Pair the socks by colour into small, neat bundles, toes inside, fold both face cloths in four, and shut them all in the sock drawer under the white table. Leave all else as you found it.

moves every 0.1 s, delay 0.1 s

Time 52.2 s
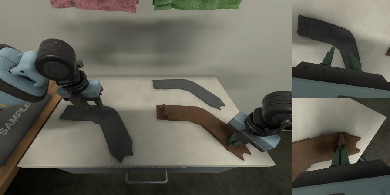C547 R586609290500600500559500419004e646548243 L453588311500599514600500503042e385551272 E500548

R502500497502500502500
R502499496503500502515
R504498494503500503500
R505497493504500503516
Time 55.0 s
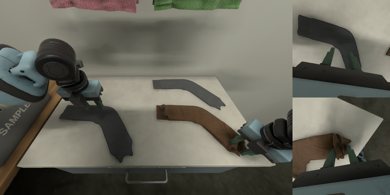C548 R588609286491599512558515420035e650545229 L453588311500599514600500503042e385551272 E500548

R498502504501500500490
R497501503500500500494
R497502503
R498502504500500500493
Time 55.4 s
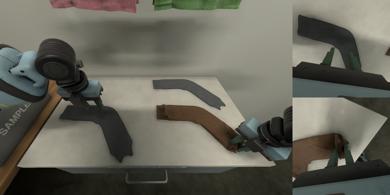C548 R587609287491599512558515420019e650545231 L453588311500599514600500503042e385551272 E500548

R498502504
R498502503500500500495
R498502503
R499502502
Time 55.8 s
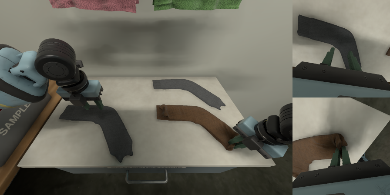C548 R586610289491599513558516420008e650546233 L453588311500599514600500503042e385551272 E500548

hold
hold
hold
hold
hold
hold
hold
R500503500
hold
R500502500
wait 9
R500503500
hold
R500502500
hold
hold
hold
hold
hold
hold
R500503500
hold
R500502500
hold
hold
hold
hold
hold
hold
hold
R500503500
hold
R500502500
hold
hold
hold
hold
hold
hold
R500503500
hold
R500502500
hold
hold
hold
hold
hold
R500500500
R499497501498500499500
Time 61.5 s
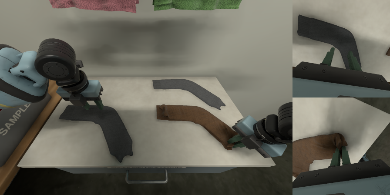C547 R586609289491599513558516420007e649546233 L453588311500599514600500503042e385551272 E500548

R499493503497500498500
R498488504496500498500
R496486505495500497500
R495485507494500495500
